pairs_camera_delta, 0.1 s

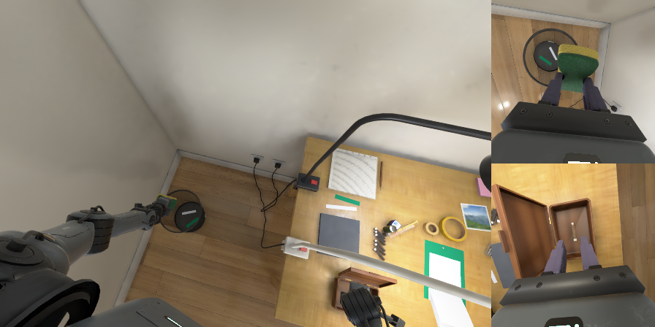R 345 424 711, 36 42 83, -24 91 -35, 29. L -388 200 1120, -8 -1 100, 39 -92 2, 41. Base. Camera 1667, 0 -36 -93

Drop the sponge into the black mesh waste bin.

R: position x=+0 y=+1 z=+0 rotation rx=-0.1 ry=+0.2 rz=+0.4 | L: position x=-4 y=+0 z=+1 rotation rx=+0.5 ry=-0.3 rz=+0.2 grip=-1 | base forward=+0 left=+0 turn_left=+0.0
